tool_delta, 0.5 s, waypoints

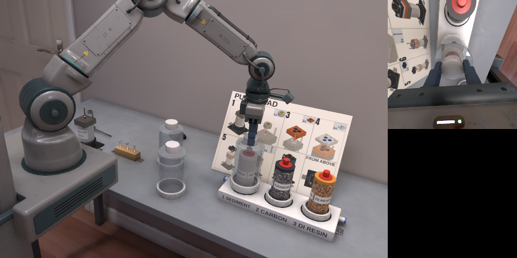R 204 475 937, 2 100 0, -27 0 -96, 42. Base. Camera 1497, 2 44 90, 100 -6 0

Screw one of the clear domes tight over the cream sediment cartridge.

R494502500498499624491 B500500501
